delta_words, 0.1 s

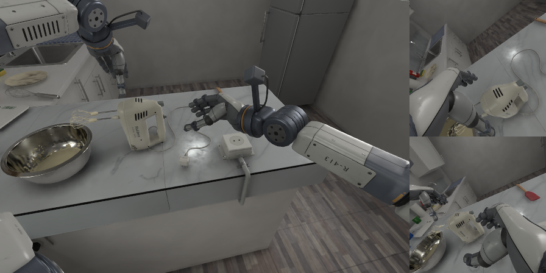R -31 274 403, -91 41 10, 10 -3 99, 71, tips 15 4 124, 21 89 125, 4 90 126, -13 89 122, -28 92 108. L -232 248 530, 0 100 2, 27 1 -96, 96, tips 15 12 123, 21 -106 124, 4 -106 125, -13 -107 121, -28 -105 102. Camera 508, 0 65 76, 100 0 0

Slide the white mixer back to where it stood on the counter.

R right 0 open 1t500500500i500500500m500501500r500500500l500500500 L up 1 near 1 tipaway 0t500499500i500500500m500500500l500501500
